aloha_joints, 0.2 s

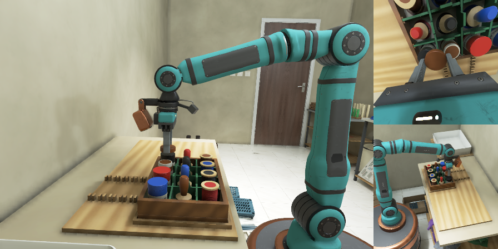R joints 3 -3 110 0 73 5, 613 -27 134, 0 -1 -100, 12 99 -1, 51. Camera 619 707 366, -9 -97 -21, -100 9 3
[0.046, -0.055, 1.921, -0.006, 1.273, 0.080, 0.46]

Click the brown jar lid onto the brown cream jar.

[-0.027, -0.041, 1.920, 0.003, 1.260, 0.151, 0.36]
